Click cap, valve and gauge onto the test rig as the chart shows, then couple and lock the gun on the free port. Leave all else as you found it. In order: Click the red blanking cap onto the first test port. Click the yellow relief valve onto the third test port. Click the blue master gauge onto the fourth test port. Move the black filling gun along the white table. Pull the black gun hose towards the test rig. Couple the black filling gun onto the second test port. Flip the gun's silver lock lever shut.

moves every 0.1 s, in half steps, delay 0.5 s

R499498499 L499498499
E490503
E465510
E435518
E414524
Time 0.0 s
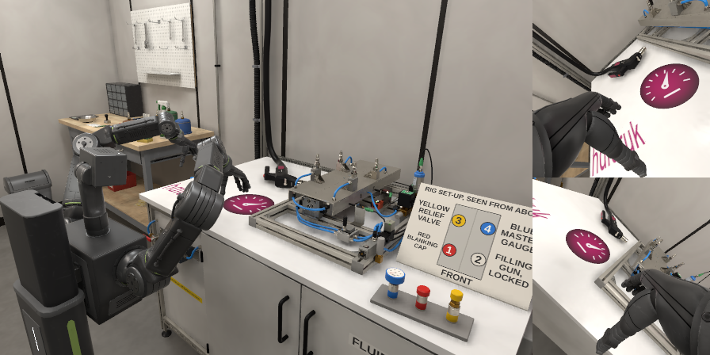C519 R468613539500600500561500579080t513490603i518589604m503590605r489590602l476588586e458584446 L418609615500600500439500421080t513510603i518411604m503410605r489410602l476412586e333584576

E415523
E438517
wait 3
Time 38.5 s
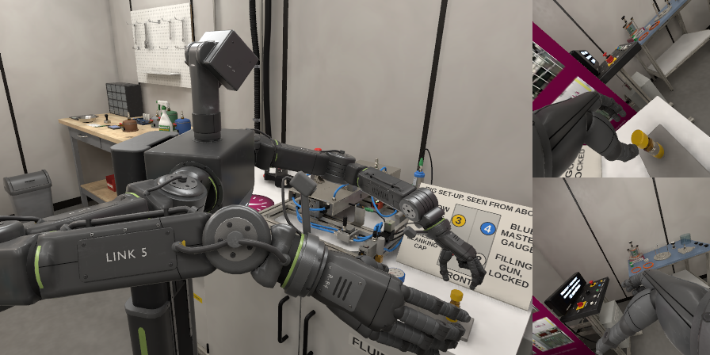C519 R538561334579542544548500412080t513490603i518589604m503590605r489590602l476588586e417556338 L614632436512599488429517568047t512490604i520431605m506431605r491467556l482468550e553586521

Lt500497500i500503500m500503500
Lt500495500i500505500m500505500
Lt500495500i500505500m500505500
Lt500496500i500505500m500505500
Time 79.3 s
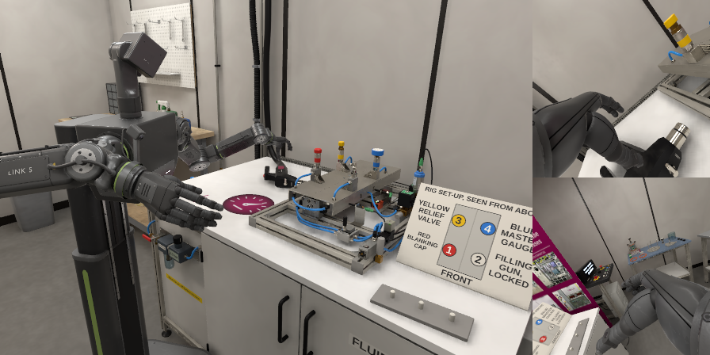C519 R471560398579542543548500412080t513490603i518589604m503590605r489590602l476588586e351556402 L520614668528591529437541434069t512502604i520420606m505420605r492466556l482467550e422610633

L516512499t500499500i500499500
L531526497t500492501i500503500m500504500r500500499
L549542493t500498500i500501500m500502500
L561552490t500492500i500503500m500504500
L566556487t501477498i499511500m500511499r500499498l500500498
L565554489t500499500i500504500m500503500r500500501l501500500
L552544490t500498500i500504500m500503500r500500501
L538530493t500512500i500497500m500496501l500500501
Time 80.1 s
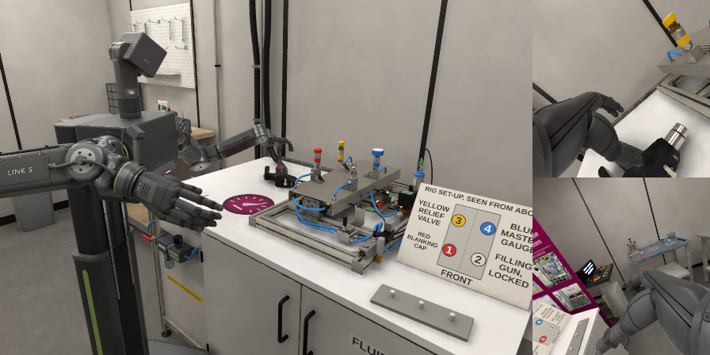C519 R471560398580542543548500412080t513490603i518589604m503590605r489590602l476588586e351556402 L523616668528591529437541434064t512498605i520421606m505422605r492466555l482467550e425610632

L523516494m500498500
L508506497
Lt500502500
hold
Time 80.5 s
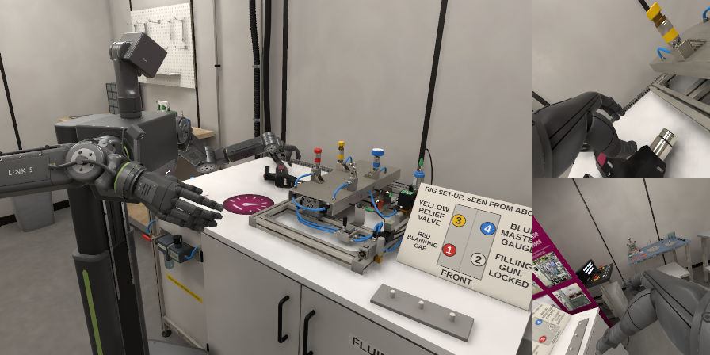C519 R471561398579542543548500412080t513490603i518589604m503590605r489590602l476588586e351556402 L534626666528592529437540433047t513487605i520428606m505428605r492466555l482467549e434611629

hold
L501520501
L504540504e503506494
L507562507
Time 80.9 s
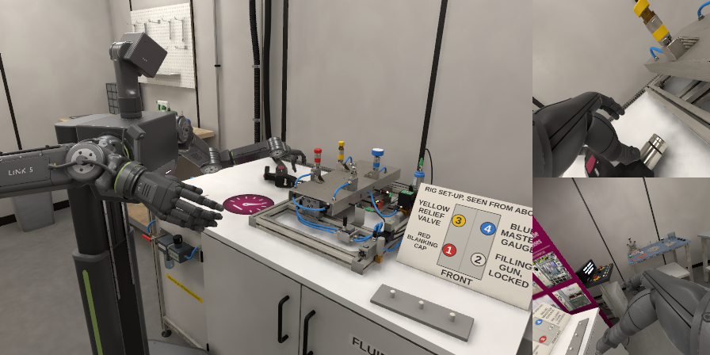C519 R471560398579542543548500412080t513490603i518589604m503590605r489590602l476588586e351556402 L538629665528591530437541434058t513496605i519426606m505426605r492466555l482467550e436611628

L508570511
L510574513
L513572513t500499500
L513566513t500495500i500501500m500503500
L514556514t500499500i501500500m500501500
